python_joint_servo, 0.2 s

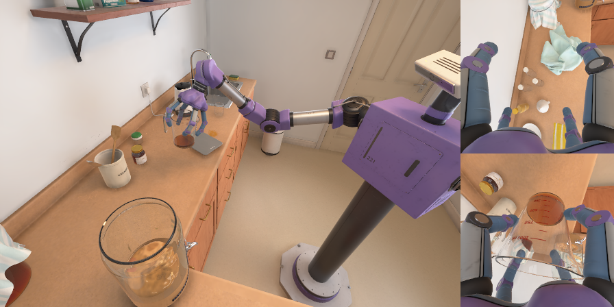R joints 61 37 68 86 -130 -50, 755 -552 1221, 52 13 -85, 0 99 15, 102, tips 0 -64 178, 81 1 179, 0 57 178, -55 0 177. L joints 55 97 84 -127 135 -134, 410 667 1495, 64 -14 -75, 5 -97 23, 195, tips 0 110 179, 110 0 179, 0 -110 179, -110 0 179. Camera 923 266 1750, -35 -68 -64, -90 42 5
right.servo_j([1.071, 0.637, 1.189, 1.503, -2.264, -0.880])
right.gripper.move(0.102)
right.move_thumb(0.000, -0.064, 0.178)
right.move_index(0.081, 0.001, 0.179)
right.move_middle(0.000, 0.057, 0.178)
right.move_ring(-0.055, 0.000, 0.177)
left.servo_j([0.967, 1.686, 1.459, -2.216, 2.355, -2.333])
left.gripper.move(0.195)
left.move_thumb(0.000, 0.110, 0.179)
left.move_index(0.110, 0.000, 0.179)
left.move_middle(0.000, -0.110, 0.179)
left.move_ring(-0.110, 0.000, 0.179)

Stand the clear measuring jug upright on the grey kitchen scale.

right.servo_j([1.028, 0.740, 1.168, 1.633, -2.287, -0.886])
right.gripper.move(0.087)
right.move_thumb(0.000, -0.028, 0.167)
right.move_index(0.025, 0.000, 0.166)
right.move_middle(0.000, 0.009, 0.157)
right.move_ring(-0.009, 0.000, 0.157)
left.servo_j([0.967, 1.686, 1.460, -2.220, 2.359, -2.335])
